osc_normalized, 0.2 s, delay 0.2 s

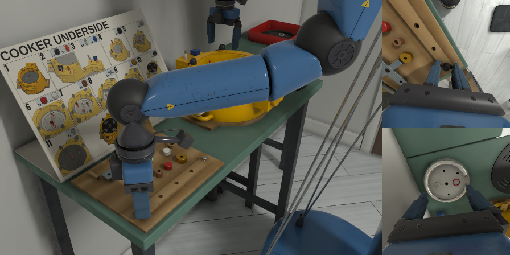R 549 -335 74, 0 0 -100, -98 21 0, 94. L 398 432 22, 0 0 -100, -57 82 0, 30. Base. Camera 88 840 520, 38 -75 -54, -89 -45 0

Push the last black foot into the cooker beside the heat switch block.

[0.000, 0.000, 0.000, 0.000, 0.000, 0.000, -1.00, 0.000, 0.000, 0.000, 0.000, 0.000, 0.000, 1.00, 0.000, 0.000, 0.000]
